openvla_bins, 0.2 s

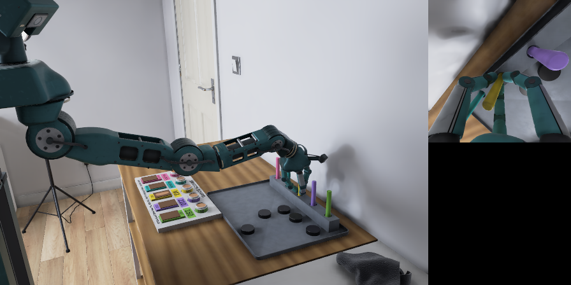R 286 153 1215, 26 85 45, -78 46 -42, 11, tips 0 -14 153, 13 7 152, -11 6 153. Base. Camera 618, -6 -94 -32

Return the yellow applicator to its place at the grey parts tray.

128 127 127 128 128 128 24 128 127 128 129 129 128 127 129 128 128 128 128
